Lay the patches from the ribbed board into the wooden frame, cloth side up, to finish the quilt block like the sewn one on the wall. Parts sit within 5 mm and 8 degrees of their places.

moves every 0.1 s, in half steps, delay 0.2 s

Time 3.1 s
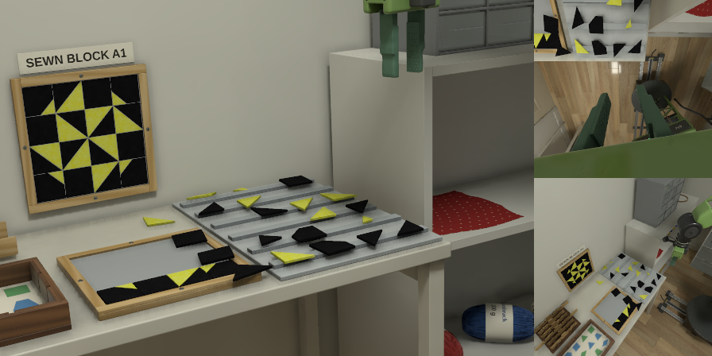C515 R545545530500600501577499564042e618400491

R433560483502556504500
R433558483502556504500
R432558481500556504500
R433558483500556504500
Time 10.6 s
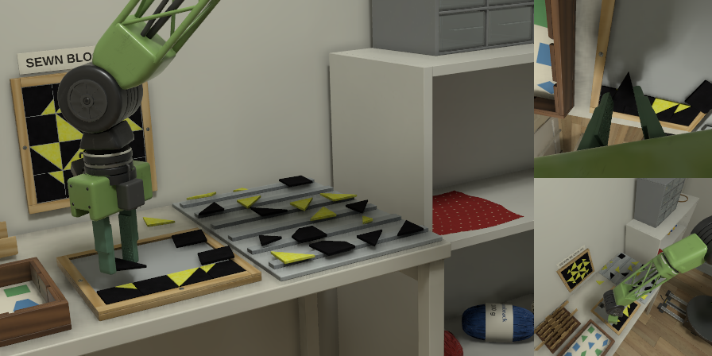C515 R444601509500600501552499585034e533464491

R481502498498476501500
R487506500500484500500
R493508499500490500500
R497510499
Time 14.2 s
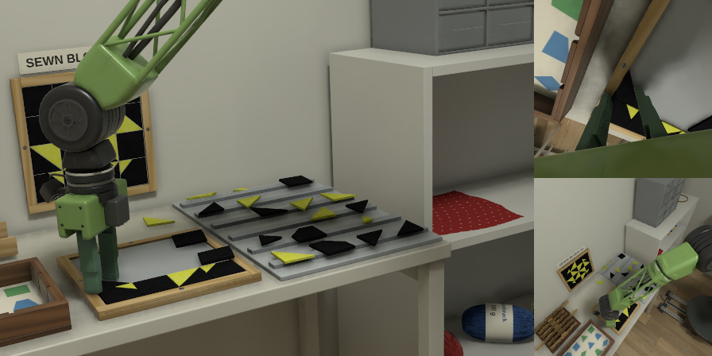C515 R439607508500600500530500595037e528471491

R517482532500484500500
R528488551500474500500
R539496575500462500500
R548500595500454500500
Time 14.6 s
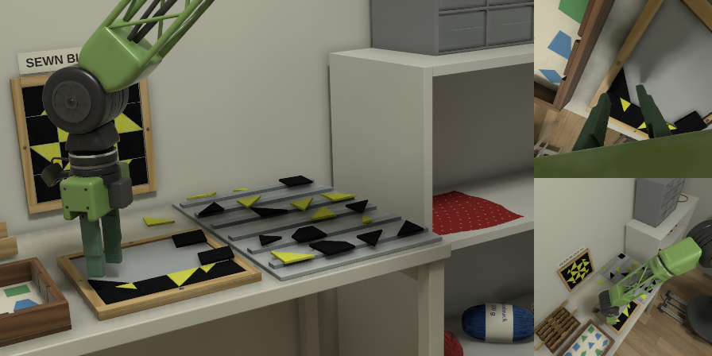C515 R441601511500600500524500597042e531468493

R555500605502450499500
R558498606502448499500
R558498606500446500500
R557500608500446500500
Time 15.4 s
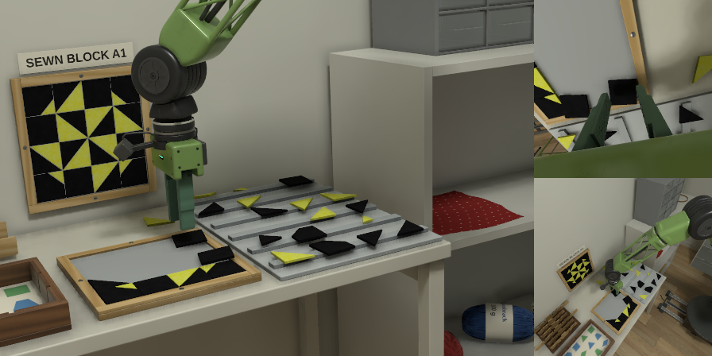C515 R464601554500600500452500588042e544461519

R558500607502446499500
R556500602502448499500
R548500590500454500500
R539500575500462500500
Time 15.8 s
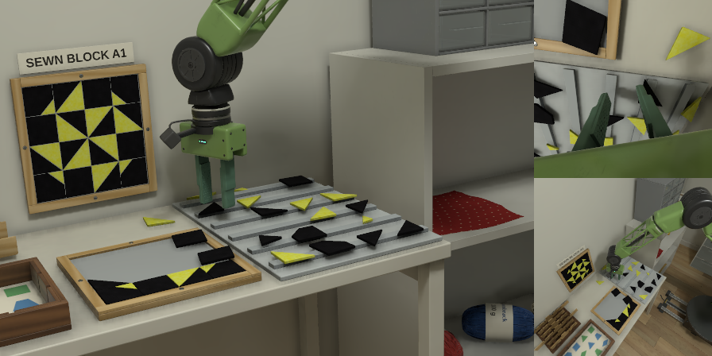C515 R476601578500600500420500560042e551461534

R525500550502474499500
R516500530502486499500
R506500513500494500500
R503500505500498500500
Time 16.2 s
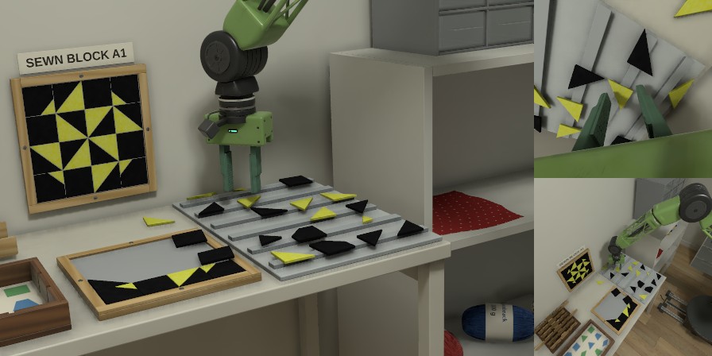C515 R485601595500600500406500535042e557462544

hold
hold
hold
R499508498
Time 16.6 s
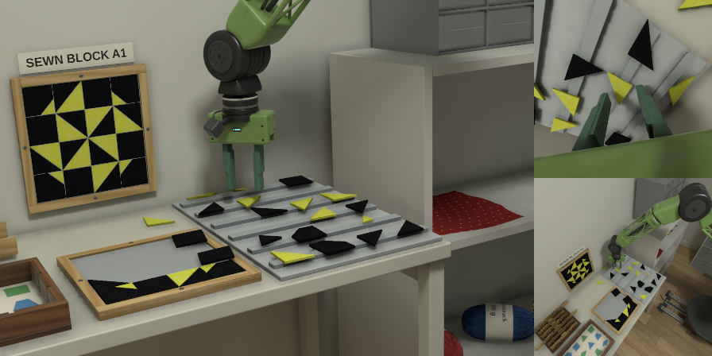C515 R486601597500600500405500532042e558462545

R499514498
R500518500
R500518500
R500518500
R500514500
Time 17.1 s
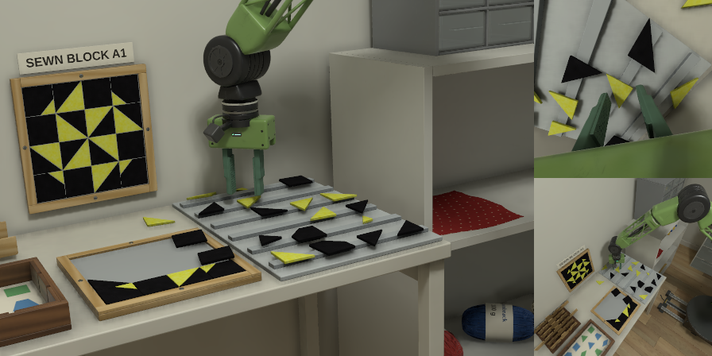C515 R486603596500600500405500532042e557464546

R500508500
hold
R500502500
R500502500500498500488
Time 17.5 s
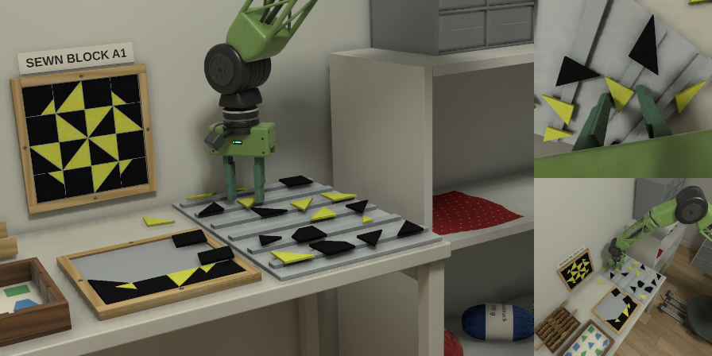C515 R486606596500600500405500532042e556466546

hold
R500500500500500500500
hold
hold
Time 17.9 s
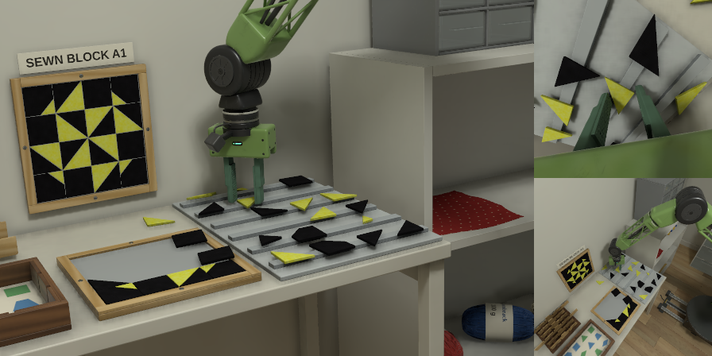C515 R486607596500600500405500532035e556466546

R500500500500500500495
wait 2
R500490500
R500482500
R498478496500502500500
R494482492500506500500
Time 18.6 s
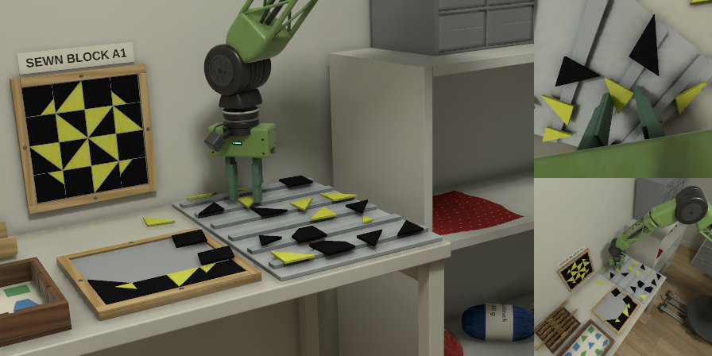C515 R486606596500600500405500532034e556465546

R487488477500512500500
R481494465500520500500
R472498449500528500500
R465500439500532500500
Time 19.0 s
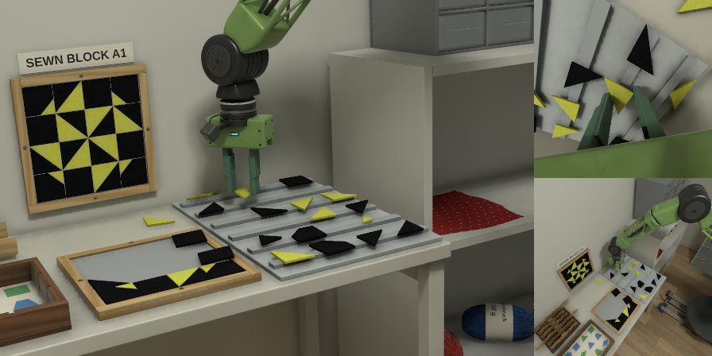C515 R485602594500600500407500537034e556463544

R463500434500536500500
R463500434500538500500
R463500434498536501500
R462502432498536501500
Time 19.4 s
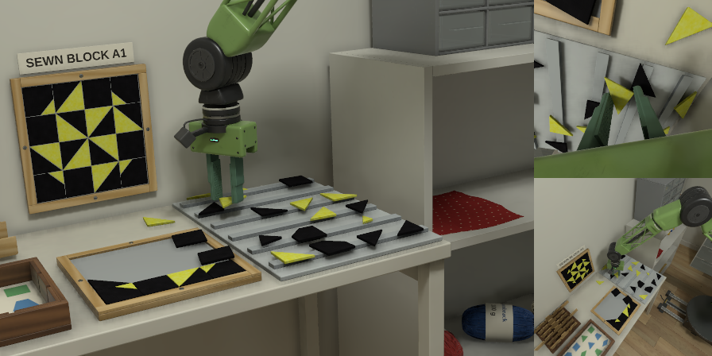C515 R477602581500600501419500558034e552462536

R462500432500538500500
R463500434500538500500
R463500434498538501500
R463500434498538501500
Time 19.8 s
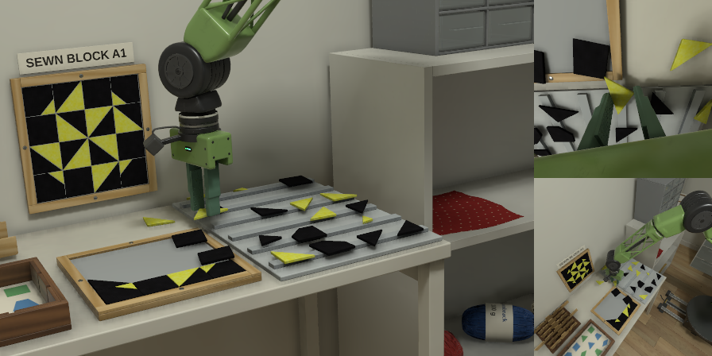C515 R470602568500600500436500576034e547462527

R462500432500536500500
R464500431499536498500
R465500433500538500500
R463500434500538500500
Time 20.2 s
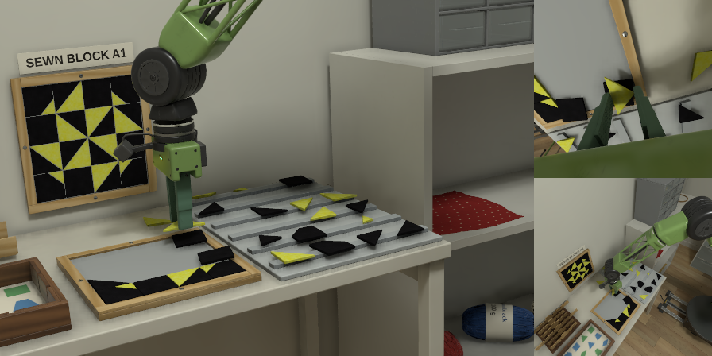C515 R461602551500600500464500593034e542463517

R462500432498538501500
R462500432498538501500
R463500434500536500500
R464500435500536500500
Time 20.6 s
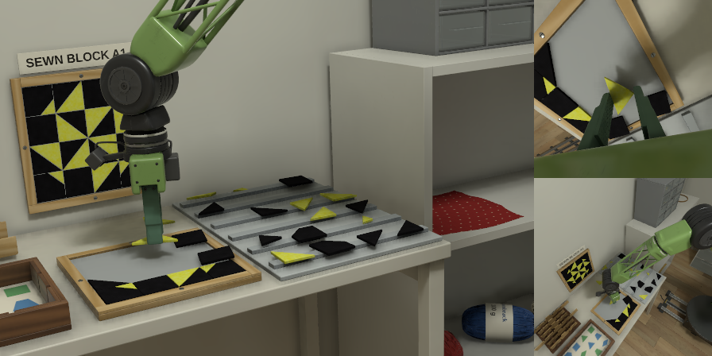C515 R452602536500600500492500600034e537465508

R466502441500534500500
R473502451500528500500
R481506465498518501500
R489506481498510501500
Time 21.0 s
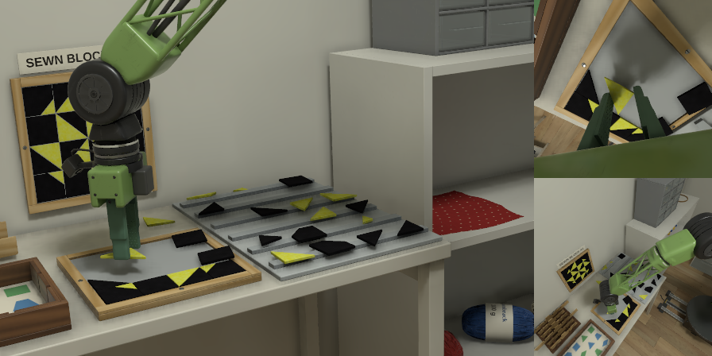C515 R445602522500600500520500598034e532467499

R496506491500506500500
R498508496
hold
R500502500
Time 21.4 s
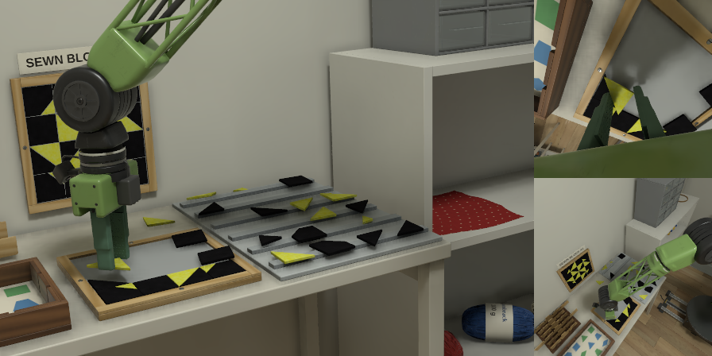C515 R442603517500600500530500595034e530469496

R500502500
hold
hold
hold
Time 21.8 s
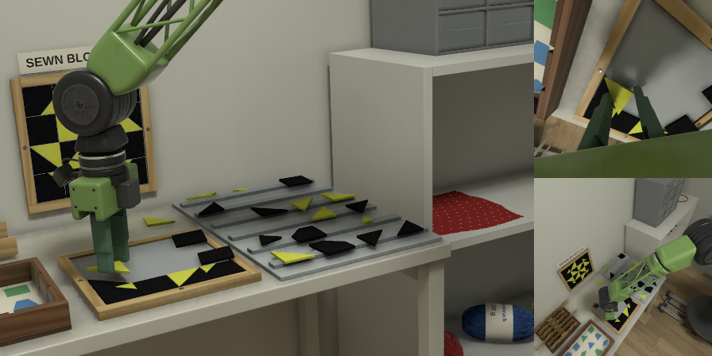C515 R442604517500600500530500595034e530469496

R500504500
R500508500
R500510500
R500510500
R500510500
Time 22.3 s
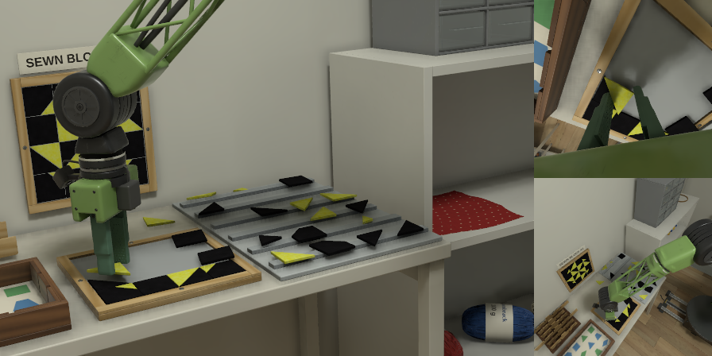C515 R442605517500600500530500595034e530470496

R500508500
R500506500
R499502498
R500500496
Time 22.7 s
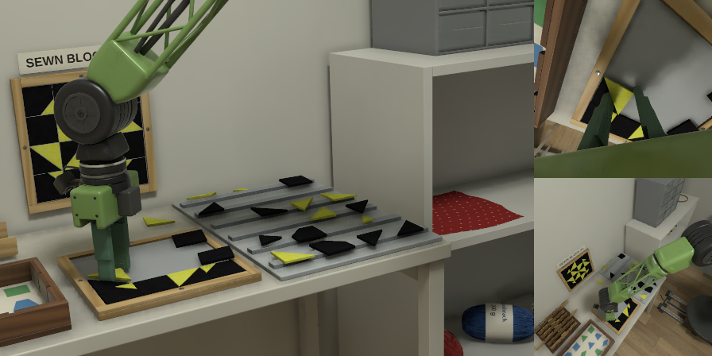C515 R442607517500600500530500595034e529471496

R502500495
hold
hold
R500500500500500500510
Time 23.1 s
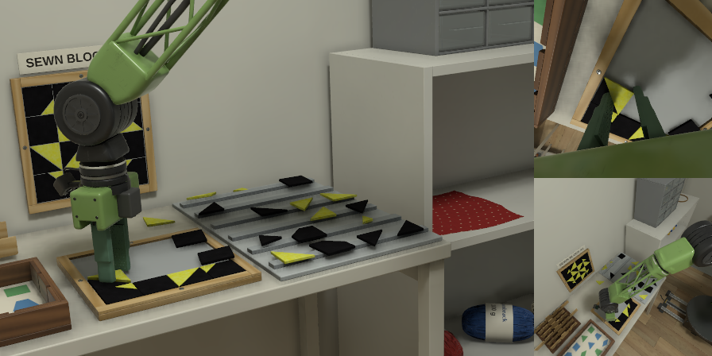C515 R442607516500600500530500595034e529471496

R500500500500500500503
R500494500
R500484500
R503476501500502500505
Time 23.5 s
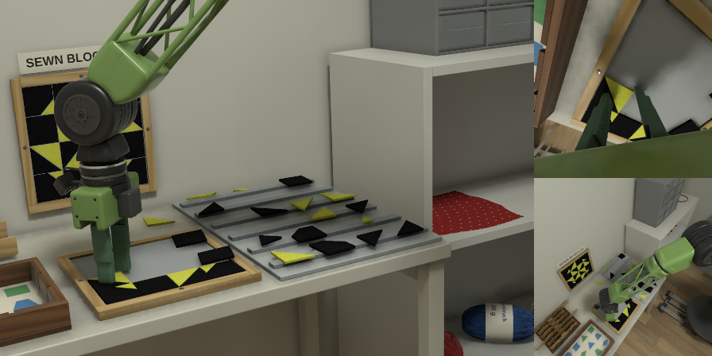C515 R442607516500600500530500595037e529471496

R506474504500504500500
R520478515500512500500
R539486528500522500500
R559494543500534500500
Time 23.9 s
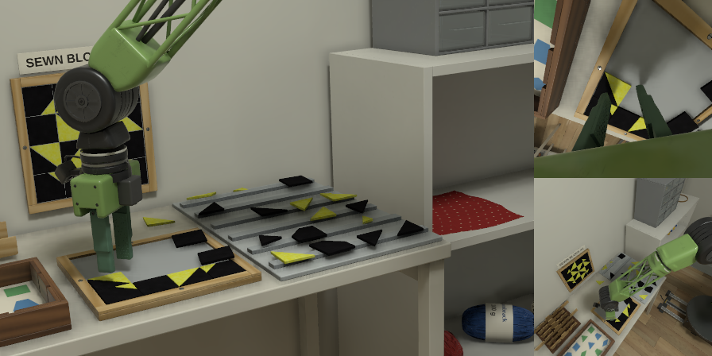C515 R442603516500600500531500595042e531468496

R576498555500546500500
R588498561500554500500
R594500565500556500500
R595500567499556498500
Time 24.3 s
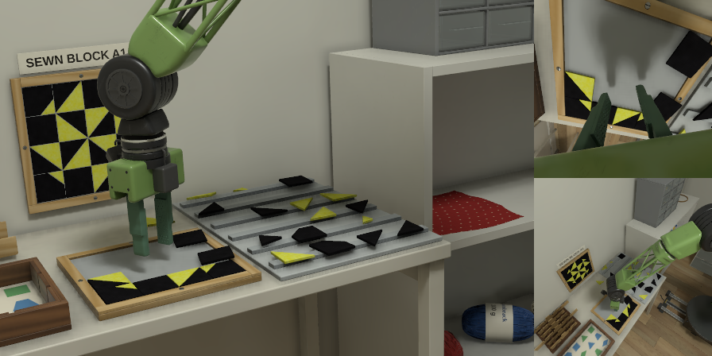C515 R457601527500600500559500581042e538460501

R595498567499556498500
R595500567500558500500
R595500567500558500500
R593498567499556498500
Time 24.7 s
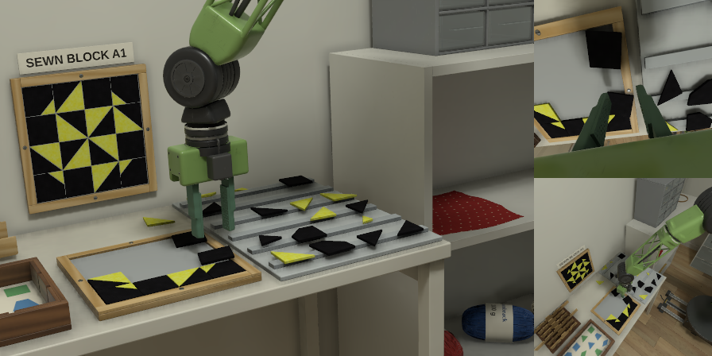C515 R478601542500600500587500548042e548452512

R593500567499556498500
R595500567502556499500
R594500565502556499500
R585500560499552498500
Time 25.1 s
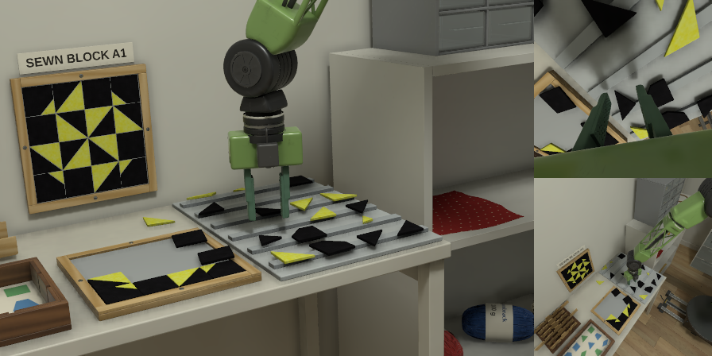C515 R499601557500600500600500506042e559446522

R576500555499546498500
R559500541500534500500
R536500525500522500500
R519500513500512500500
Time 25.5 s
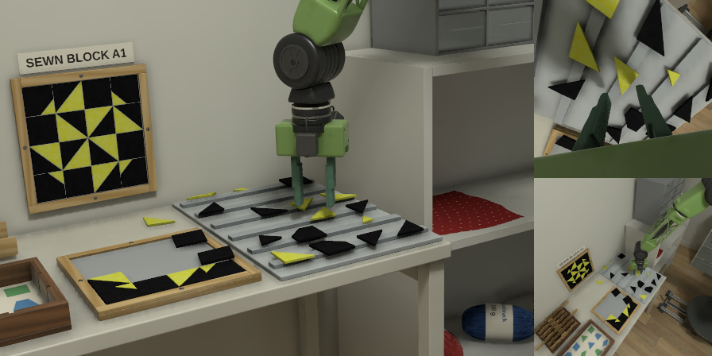C515 R517601569500600500595500469042e569442532

hold
hold
R500500500
hold
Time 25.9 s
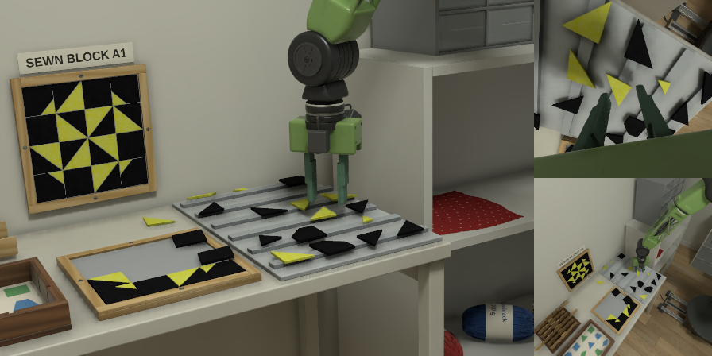C515 R521601572499600500592501461042e573441535

hold
hold
R500506500
R500514500
R498520501502498499500
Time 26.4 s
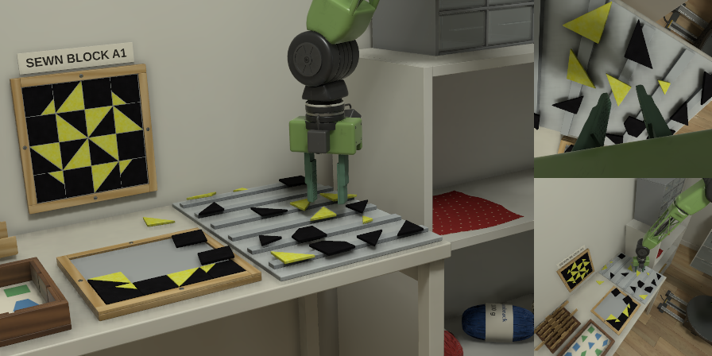C515 R521601572499600500592500462042e573441535

R498520501
R500516500
R500512500
R500508500
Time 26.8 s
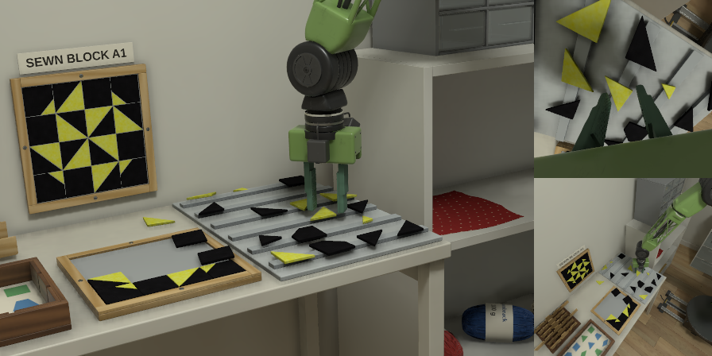C515 R521605572500600500593500463042e570443536

hold
R500502500
R500502500500500500488
hold
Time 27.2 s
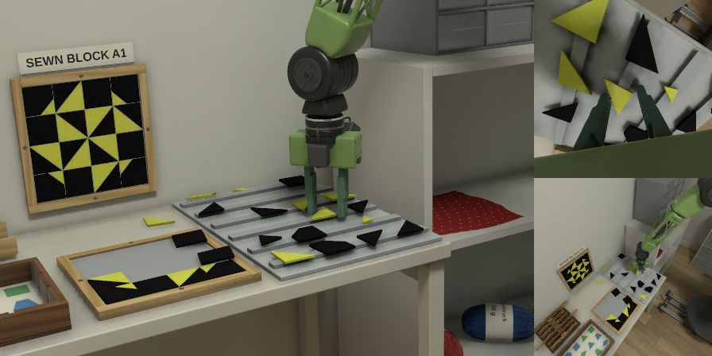C515 R521607572500600501593500463042e570444537

hold
hold
hold
R500500500500500500495
hold
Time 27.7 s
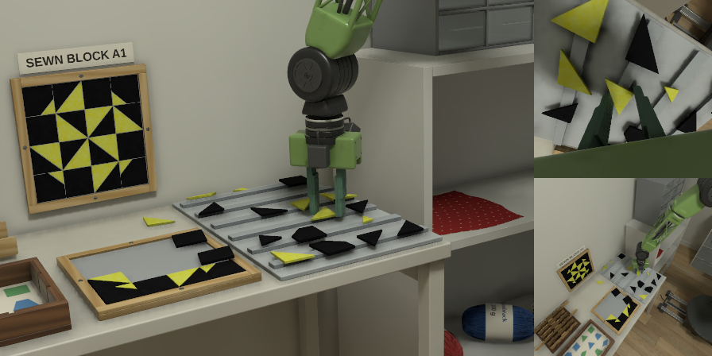C515 R521607572500600501593500463034e569444537

hold
R500488500
R499478498
R497476497
R490480493
R478486481
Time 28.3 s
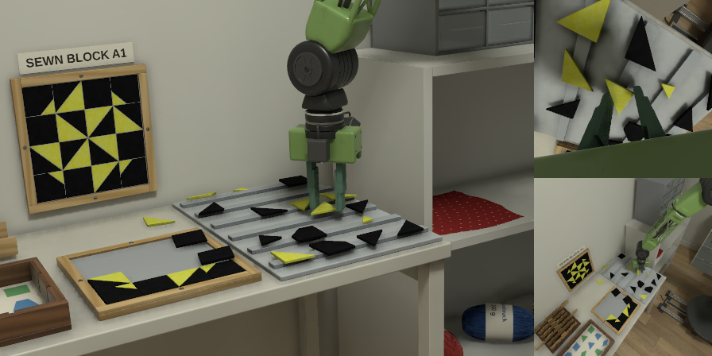C515 R521604572500600501593500463034e571443536

R463492468
R446498454499498498500
R432500443498496501500
R424502436
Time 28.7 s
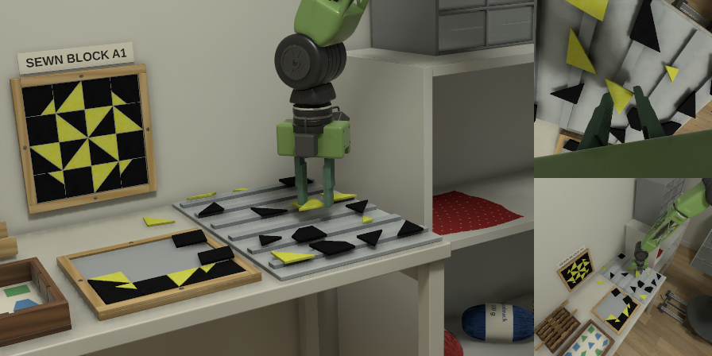C515 R515601567500600500593500463034e569441532

R422500432500498500500
R418500432500496500500
R420500431
R421500433
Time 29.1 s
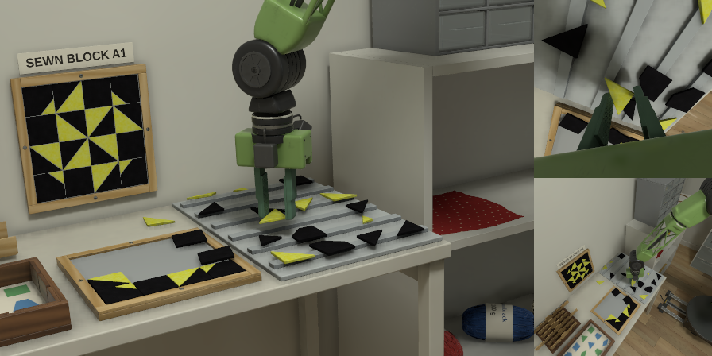C515 R498601552500600500594500465034e560444522

R419500434500498500500
R418500432500496500500
R420500431
R422500435499498503500
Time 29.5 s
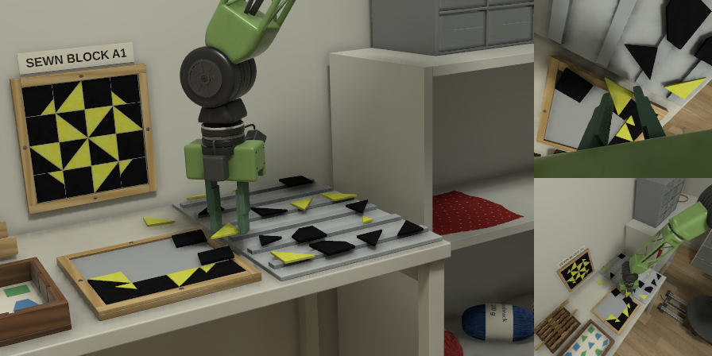C515 R480601537501600500594499467034e551449512

R425500438499496503500
R435502444
R446506454
R464506470
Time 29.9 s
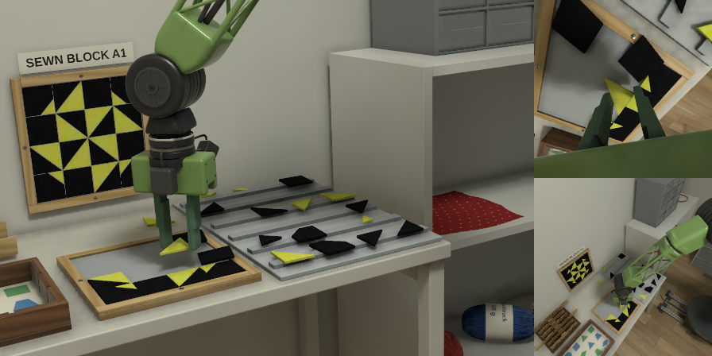C515 R463601523500600500595500469034e542455502

R479508483500498500500
R492510493
R497510497
R500506500
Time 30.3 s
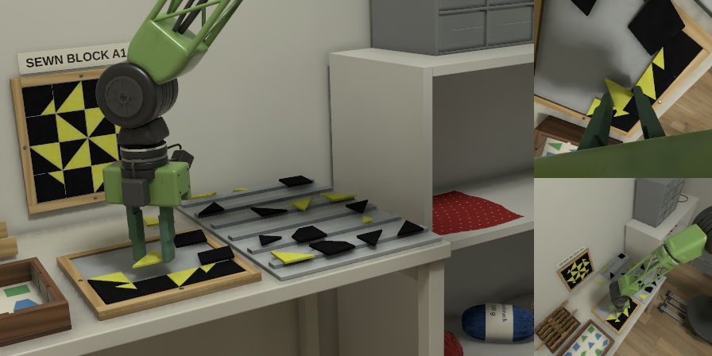C515 R456603517500600500595500470034e537459497

hold
hold
R500500500
hold
hold
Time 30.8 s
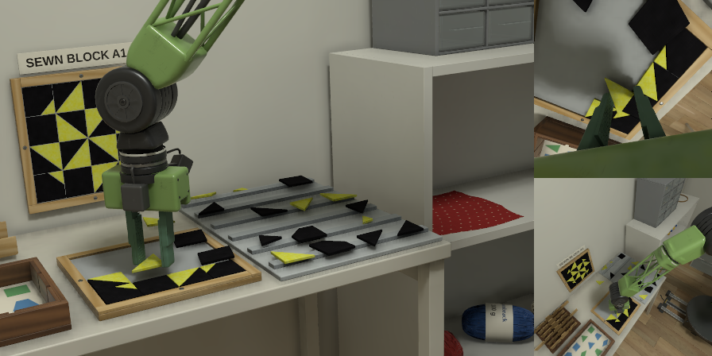C515 R456604517500600500595500470034e537460497

R500504500
R500508500
R501512502
R501512502
R500510500
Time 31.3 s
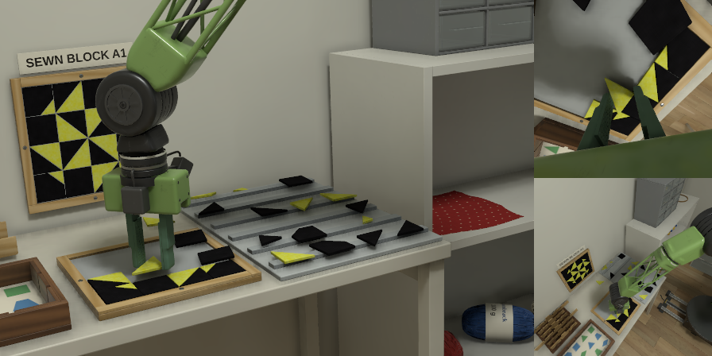C515 R456605517500600500595500470034e536461497

R500508500
R500504500
R500502500
R499500498
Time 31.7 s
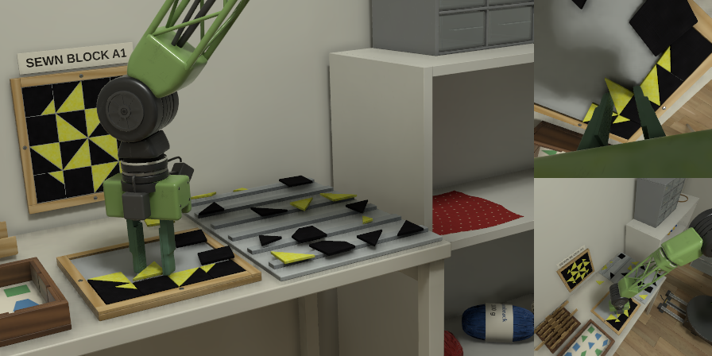C515 R456607517500600500595500470034e535462497

hold
R501500497
hold
R500500500
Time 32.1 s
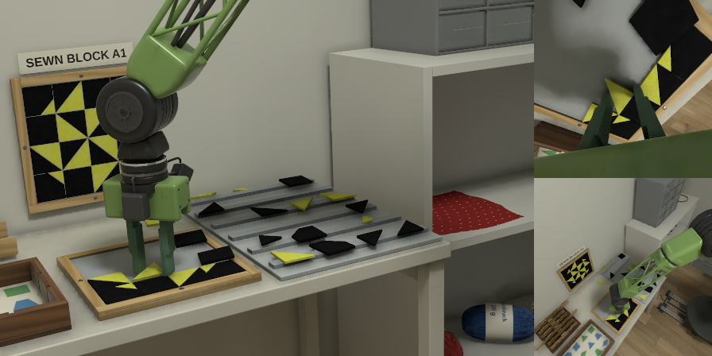C515 R456607517500600500595500470034e535462497

hold
R500500500500500500510
R500500500500500500503
R500498500
R500490500
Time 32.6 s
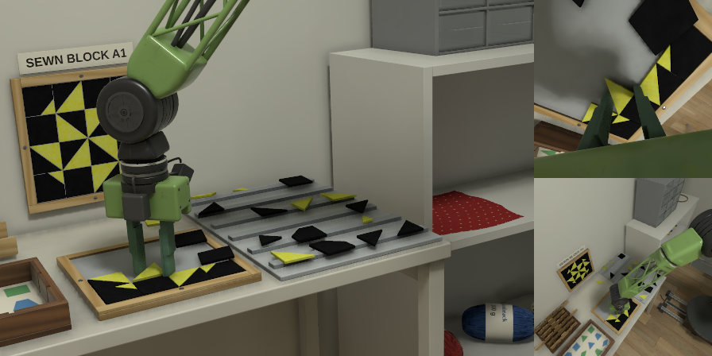C515 R456607517500600500595500470038e535462497

R501478502500500500505
R504474505
R511476510
R528482522
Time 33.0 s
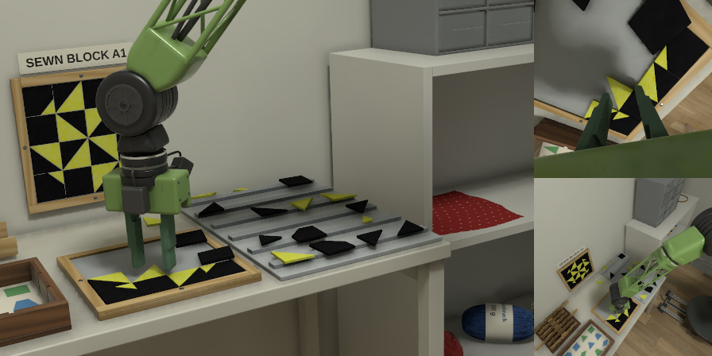C515 R456604517500600500595500470041e536461497

R546490538
R567498555
R581498566500498500500
R589496573
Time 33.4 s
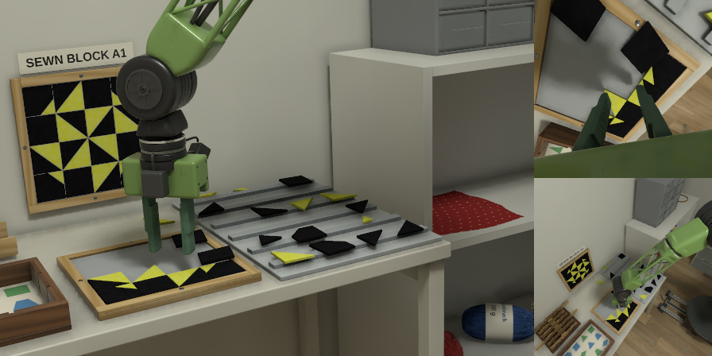C515 R462601522500600500595500470042e541456500

R592500576500498500500
R595502577
R595500577499498498500
R593500578
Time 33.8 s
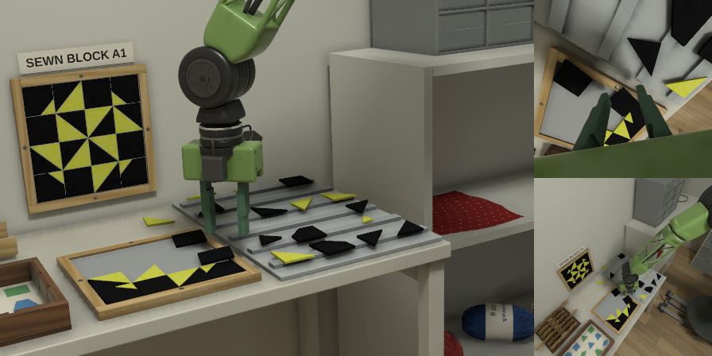C515 R481601538499600500596501471042e551449511

R595500577502496499500
R595500577
R592498576
R592500576500498500500
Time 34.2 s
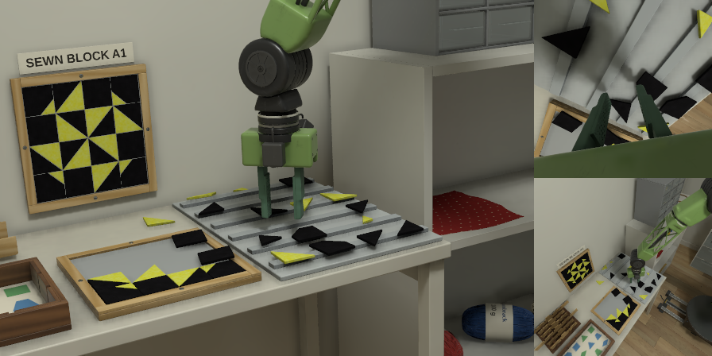C515 R505601557500600500596500473042e562444523

R590500575
R581500566
R567500555501498497500
R546500538
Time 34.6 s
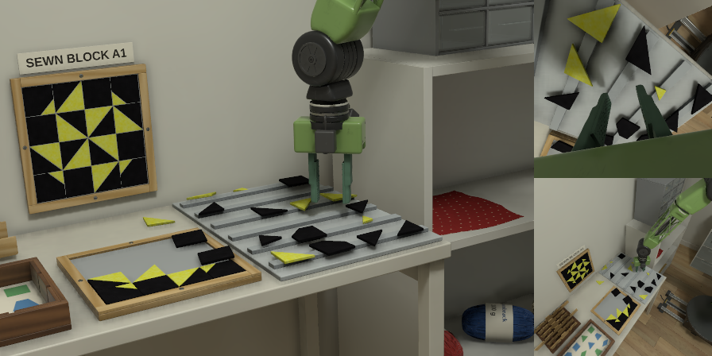C515 R525601574499600500597501474042e573440535

R526500523
R511500510500500500500
hold
hold
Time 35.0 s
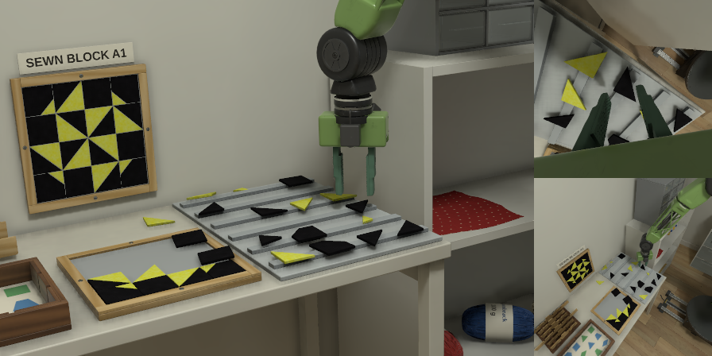C515 R534601581500600500597500475042e580439542

hold
hold
R500506500
R500514500
R500518500
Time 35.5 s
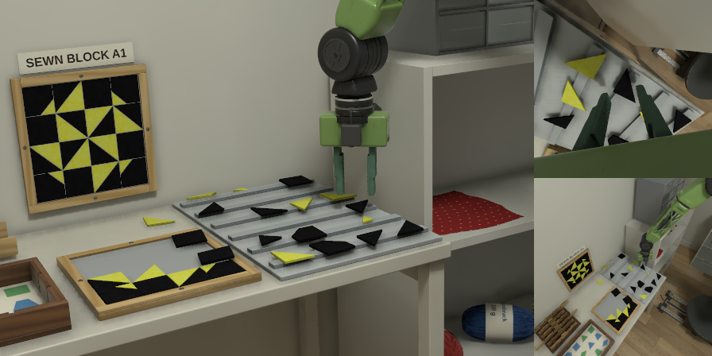C515 R534601581500600500597500475042e580439542

R500518500
R500516500
R500514500
R500510500
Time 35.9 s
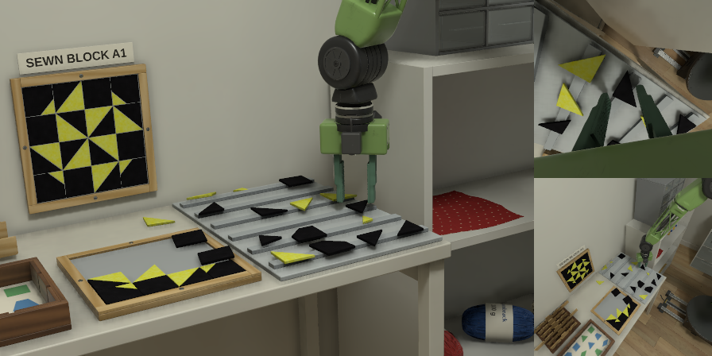C515 R534605581500600500597500475042e578441543

hold
R500502500
R500500500500500500488
hold
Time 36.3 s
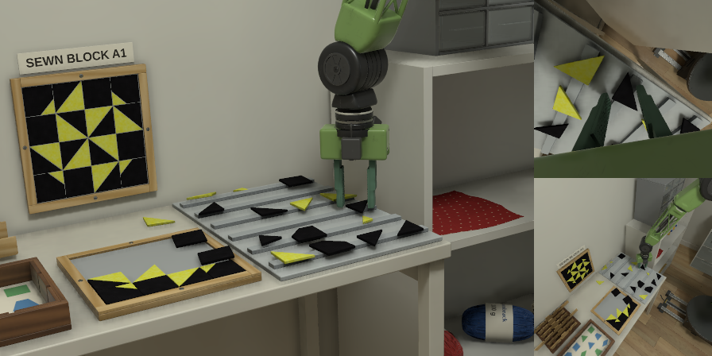C515 R534607581500600500597500475042e577443544

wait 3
R500500500500500500495
hold
hold
R500490500
R499480498
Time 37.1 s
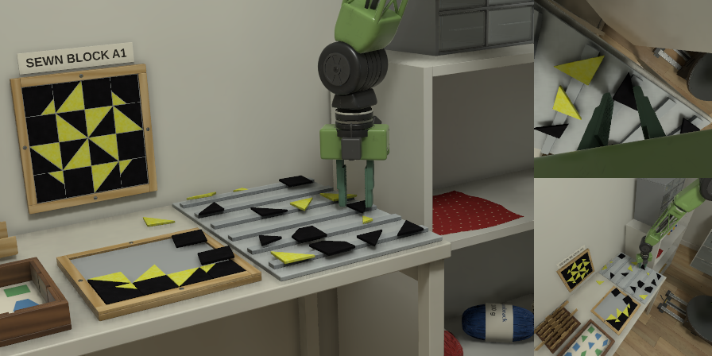C515 R534607581500600500597500475034e577443544

R497476497
R490480493
R477488484
R461492472
